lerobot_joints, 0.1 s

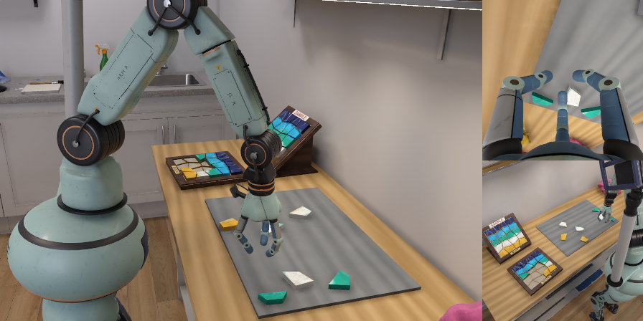R joints 30 26 123 11 26 -37, 354 -196 78, 3 2 -100, 100 -4 3, 38, tips 0 -27 146, 23 13 147, -23 13 147. Torso joints 312. Base. Camera 49 -1074 654, 26 90 -36, 96 -27 1
{"j1.pos": 29.7, "j2.pos": 26.4, "j3.pos": 123.1, "j4.pos": 10.7, "j5.pos": 25.6, "j6.pos": -37.0, "grip.pos": 26, "thumb_x.pos": 0.0, "thumb_y.pos": -26.6, "thumb_z.pos": 146.2, "index_x.pos": 23.1, "index_y.pos": 13.4, "index_z.pos": 146.6, "middle_x.pos": -23.4, "middle_y.pos": 13.4, "middle_z.pos": 146.6, "t1.pos": 311.9, "forward.pos": 0.0, "left.pos": 0.0, "turn_left.pos": 0.0}

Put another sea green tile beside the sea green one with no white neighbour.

{"j1.pos": 35.2, "j2.pos": 29.3, "j3.pos": 118.6, "j4.pos": 7.2, "j5.pos": 27.6, "j6.pos": -38.2, "grip.pos": 27, "thumb_x.pos": 0.0, "thumb_y.pos": -26.8, "thumb_z.pos": 146.3, "index_x.pos": 22.9, "index_y.pos": 13.9, "index_z.pos": 146.8, "middle_x.pos": -23.7, "middle_y.pos": 13.5, "middle_z.pos": 146.7, "t1.pos": 311.9, "forward.pos": -0.2, "left.pos": -0.2, "turn_left.pos": 0.0}
